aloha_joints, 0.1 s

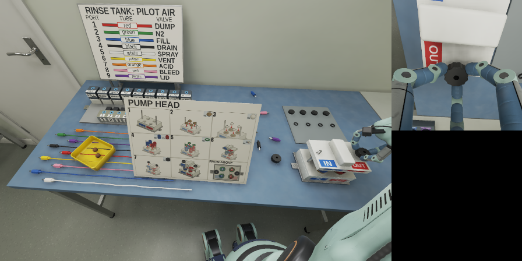R joints 61 14 105 11 56 -28, 216 -394 136, 0 0 -100, 78 -62 0, 30, tips 0 -24 146, 20 11 146, -19 12 146. Torso joints 220. Base. Head -10 53. Camera 48 196 610, 59 -10 -80, -17 -98 0
[1.066, 0.252, 1.838, 0.186, 0.972, -0.490, 0.21, 0.000, -0.024, 0.146, 0.020, 0.011, 0.146, -0.019, 0.012, 0.146, 0.220, 0.000, 0.000, 0.000, -0.176, 0.926]

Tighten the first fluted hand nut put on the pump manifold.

[1.068, 0.252, 1.835, 0.191, 0.980, -0.026, 0.11, 0.000, -0.014, 0.142, 0.007, 0.004, 0.140, -0.007, 0.004, 0.140, 0.221, 0.000, 0.000, 0.000, -0.176, 0.926]
